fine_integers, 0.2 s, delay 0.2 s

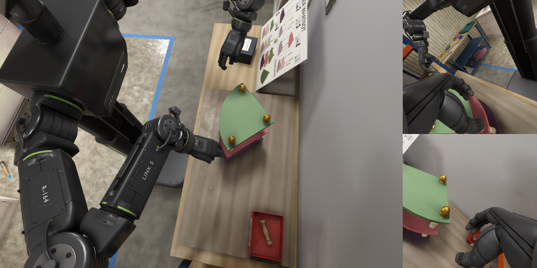R 430 -151 323, 1 0 -100, 100 0 1, 42, tips 12 12 104, 20 67 105, 5 67 105, -9 33 55, -18 33 50. L 448 193 324, 0 -1 -100, 39 92 -1, 43, tips 12 -11 104, 20 -67 105, 5 -67 105, -8 -34 56, -18 -32 50. Base. Camera 491 -308 941, -14 32 -94, 98 17 -8
43047,-15144,32324,22188,22203,104,4232,1226,1172,10442,1963,6666,10549,484,6662,10548,-853,3347,5513,-1770,3308,5010,44801,19284,32363,-6316,-30766,87,4259,1212,-1149,10440,1950,-6653,10491,547,-6683,10494,-825,-3373,5571,-1774,-3235,5028,0,0,0

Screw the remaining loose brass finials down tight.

done
